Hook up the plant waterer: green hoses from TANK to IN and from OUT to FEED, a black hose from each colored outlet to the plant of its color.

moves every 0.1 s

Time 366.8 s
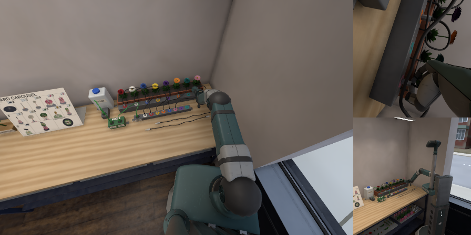C557 R549702452554550568424493565000t516536606i519554607m507545563e546609340 E510557

R501499499t501499499i499503499m500499507
R501498499t501493502i498511501m500500507
Rt501492503i499511501m500500504
Rt501493502i499508501m500500502
R501499500t500497499m499499505
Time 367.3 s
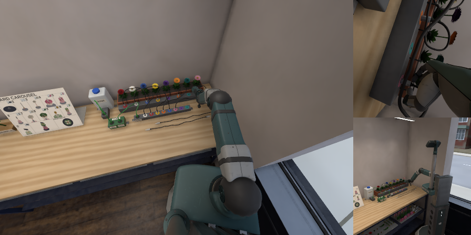C557 R550701451554550567424495565011t518528608i518565608m507544570e546608339 E510557

R499497498t500500499i500501500
R497493495t500501499m500500503
R494489492500499500500i500499500
R491486487
R488479481500498500500
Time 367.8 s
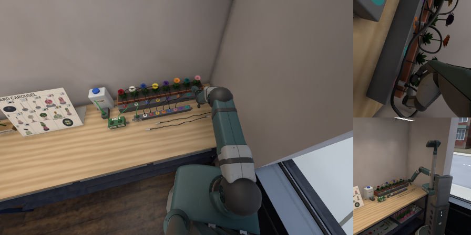C557 R547697448553550568423495564011t518528606i518566608m506543574e544601338 E510557

R485474475500498500500
R484470471500497500500
R484468468500497500500
R485468467500497500500
R486469468500497500500
